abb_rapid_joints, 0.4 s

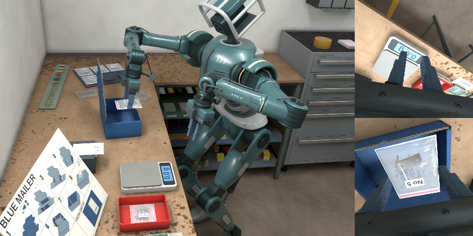R joints 99 31 -91 102 88 -91 85, 477 -108 139, 17 -5 -98, 26 96 0, 81. L joints 103 71 -88 123 92 -93 52, 403 289 172, 20 0 -98, 1 100 0, 24. Torso joints 316. Base. Camera 1105 1235 913, -48 -72 -50, -85 52 6
T_ROB_R: MoveAbsJ [98.5,31.2,-91.1,101.5,87.6,-91.2,85.3], vmax, fine, tool0;
T_ROB_R: g_MoveTo 81.0;
T_ROB_L: MoveAbsJ [103.3,70.6,-87.8,122.8,92.4,-92.6,51.7], vmax, fine, tool0;
T_ROB_L: g_MoveTo 24.5;
Set_torso [316.0];
Set_base [0.0,0.0,0.0];

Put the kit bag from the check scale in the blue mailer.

T_ROB_R: MoveAbsJ [92.8,30.1,-93.6,95.1,82.0,-86.0,80.6], vmax, fine, tool0;
T_ROB_R: g_MoveTo 77.2;
T_ROB_L: MoveAbsJ [103.3,70.7,-87.8,122.9,92.5,-92.6,51.7], vmax, fine, tool0;
Set_base [-0.2,-0.1,0.0];
